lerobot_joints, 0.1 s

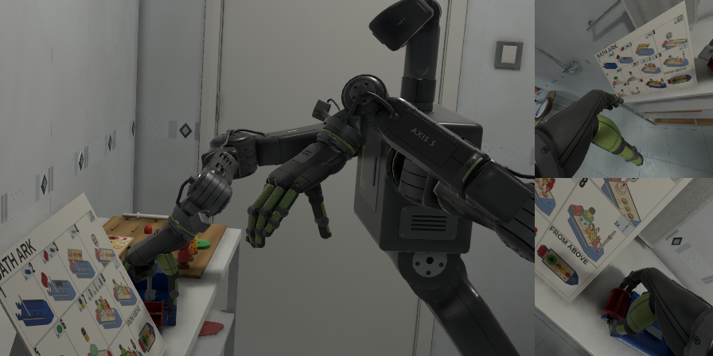R joints 79 -4 -91 79 44 -83 84, 508 130 59, -1 0 -100, 100 3 -1, 62, tips 15 6 125, 24 83 125, 6 83 125, -10 43 57, -22 41 51. L joints 98 103 -61 138 86 -94 52, 296 402 268, -1 0 -100, -94 -35 0, 96, tips 15 12 123, 21 -106 124, 4 -106 125, -13 -107 122, -28 -104 102. Torso joints 412. Base. Camera 456 1646 613, -10 -97 -21, -99 8 6
{"right_j1.pos": 79.4, "right_j2.pos": -3.7, "right_j3.pos": -91.0, "right_j4.pos": 78.9, "right_j5.pos": 43.6, "right_j6.pos": -82.8, "right_j7.pos": 84.4, "right_grip.pos": 65, "right_thumb_x.pos": 14.8, "right_thumb_y.pos": 5.6, "right_thumb_z.pos": 124.5, "right_index_x.pos": 24.1, "right_index_y.pos": 83.3, "right_index_z.pos": 125.2, "right_middle_x.pos": 5.7, "right_middle_y.pos": 82.7, "right_middle_z.pos": 124.9, "right_ring_x.pos": -9.8, "right_ring_y.pos": 42.6, "right_ring_z.pos": 57.1, "right_little_x.pos": -21.9, "right_little_y.pos": 41.3, "right_little_z.pos": 51.2, "left_j1.pos": 97.6, "left_j2.pos": 103.4, "left_j3.pos": -60.6, "left_j4.pos": 138.0, "left_j5.pos": 86.1, "left_j6.pos": -94.4, "left_j7.pos": 52.0, "left_grip.pos": 100, "left_thumb_x.pos": 15.0, "left_thumb_y.pos": 12.0, "left_thumb_z.pos": 123.1, "left_index_x.pos": 21.1, "left_index_y.pos": -105.6, "left_index_z.pos": 124.2, "left_middle_x.pos": 4.0, "left_middle_y.pos": -106.2, "left_middle_z.pos": 125.3, "left_ring_x.pos": -12.5, "left_ring_y.pos": -106.9, "left_ring_z.pos": 121.5, "left_little_x.pos": -28.1, "left_little_y.pos": -104.4, "left_little_z.pos": 102.2, "t1.pos": 411.5, "forward.pos": 0.0, "left.pos": 0.0, "turn_left.pos": 0.0}

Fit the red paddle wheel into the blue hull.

{"right_j1.pos": 79.3, "right_j2.pos": -3.7, "right_j3.pos": -91.0, "right_j4.pos": 78.8, "right_j5.pos": 43.7, "right_j6.pos": -82.7, "right_j7.pos": 84.3, "right_grip.pos": 74, "right_thumb_x.pos": 14.8, "right_thumb_y.pos": 5.8, "right_thumb_z.pos": 124.5, "right_index_x.pos": 24.0, "right_index_y.pos": 90.7, "right_index_z.pos": 125.1, "right_middle_x.pos": 6.7, "right_middle_y.pos": 92.5, "right_middle_z.pos": 124.8, "right_ring_x.pos": -9.9, "right_ring_y.pos": 40.7, "right_ring_z.pos": 61.2, "right_little_x.pos": -21.3, "right_little_y.pos": 40.3, "right_little_z.pos": 55.1, "left_j1.pos": 97.6, "left_j2.pos": 103.4, "left_j3.pos": -60.6, "left_j4.pos": 138.0, "left_j5.pos": 86.1, "left_j6.pos": -94.4, "left_j7.pos": 52.0, "left_grip.pos": 100, "left_thumb_x.pos": 15.0, "left_thumb_y.pos": 12.0, "left_thumb_z.pos": 123.1, "left_index_x.pos": 21.1, "left_index_y.pos": -105.6, "left_index_z.pos": 124.2, "left_middle_x.pos": 4.0, "left_middle_y.pos": -106.2, "left_middle_z.pos": 125.3, "left_ring_x.pos": -12.6, "left_ring_y.pos": -106.9, "left_ring_z.pos": 121.5, "left_little_x.pos": -28.2, "left_little_y.pos": -104.3, "left_little_z.pos": 102.2, "t1.pos": 411.5, "forward.pos": 0.0, "left.pos": 0.0, "turn_left.pos": 0.0}
